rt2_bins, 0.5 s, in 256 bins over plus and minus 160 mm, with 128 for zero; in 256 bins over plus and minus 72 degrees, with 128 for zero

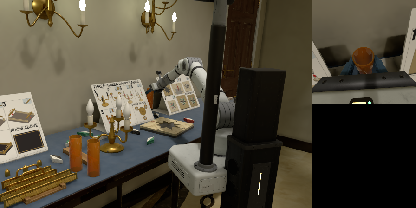R 946 35 947, 76 32 -56, 39 -92 1, 51. Base. Camera -933 681 1333, 91 -34 -23, -34 -94 4

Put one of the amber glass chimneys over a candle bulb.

0 52 117 193 128 128 127 149 128 128 128
